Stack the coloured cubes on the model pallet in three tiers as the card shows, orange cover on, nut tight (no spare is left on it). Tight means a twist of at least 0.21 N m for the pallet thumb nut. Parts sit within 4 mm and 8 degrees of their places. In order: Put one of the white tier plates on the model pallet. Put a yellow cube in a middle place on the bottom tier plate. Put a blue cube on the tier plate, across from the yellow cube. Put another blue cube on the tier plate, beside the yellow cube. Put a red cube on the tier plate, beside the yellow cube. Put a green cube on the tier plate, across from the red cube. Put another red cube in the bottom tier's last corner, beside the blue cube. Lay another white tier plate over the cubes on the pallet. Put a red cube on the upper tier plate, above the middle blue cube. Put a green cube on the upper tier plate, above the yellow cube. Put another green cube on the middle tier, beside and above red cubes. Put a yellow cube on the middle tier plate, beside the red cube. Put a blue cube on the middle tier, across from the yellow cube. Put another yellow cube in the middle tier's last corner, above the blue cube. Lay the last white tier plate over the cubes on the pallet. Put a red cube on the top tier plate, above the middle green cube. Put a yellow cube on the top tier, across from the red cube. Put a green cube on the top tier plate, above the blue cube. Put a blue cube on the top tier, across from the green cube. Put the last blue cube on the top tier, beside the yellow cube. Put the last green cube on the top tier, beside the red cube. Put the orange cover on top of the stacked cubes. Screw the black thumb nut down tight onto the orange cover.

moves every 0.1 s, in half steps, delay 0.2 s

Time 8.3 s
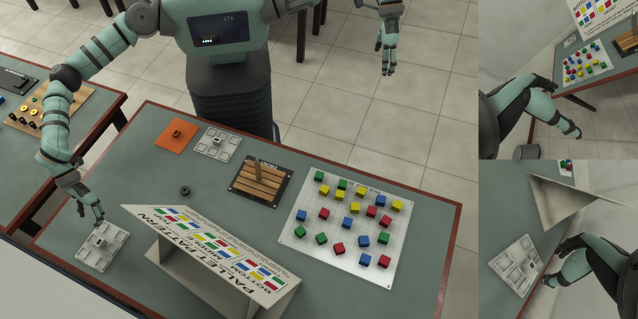C555 R368724359478587456589500455047t513509605i518568606m503568605e344679460 L579678450500600500495500600081t513510603i518411604m503410605e594662540

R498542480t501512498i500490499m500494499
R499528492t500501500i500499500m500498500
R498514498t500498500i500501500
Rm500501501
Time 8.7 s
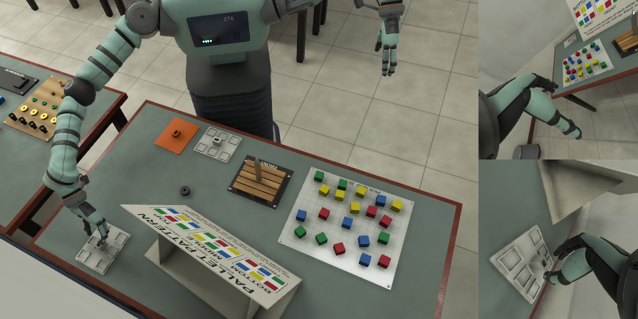C555 R367736352478587456589500455030t513520604i518560605m504564604e354688452 L579678450500600500495500600081t513510603i518411604m503410605e594662540

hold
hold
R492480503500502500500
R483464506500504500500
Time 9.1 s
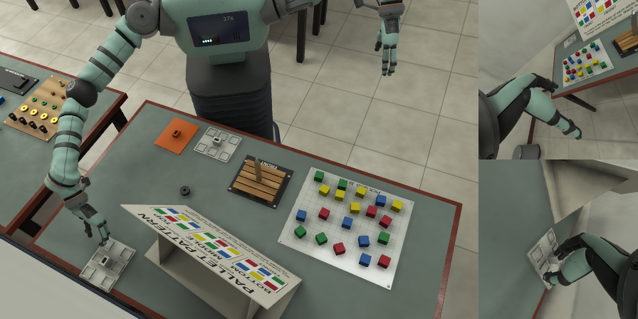C555 R367737352477587455589500455038t513514604i518564605m503565605e354689452 L579678450500600500495500600081t513510603i518411604m503410605e594662540

R465454511500508500500
R446448513500510500500
R442456514500510500500
R446466515500510500500
